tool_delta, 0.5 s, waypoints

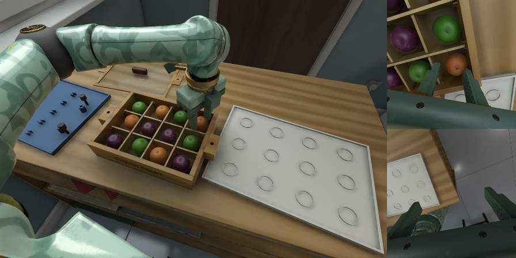R 530 138 134, 0 100 0, 90 0 -44, 110. L 19 381 323, 0 100 0, 75 0 67, 40. Base. Head 26 52. Camera 441, 0 79 61, 100 0 0

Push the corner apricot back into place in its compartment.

R500500500500500500500 L500500500500500501493 B500500500
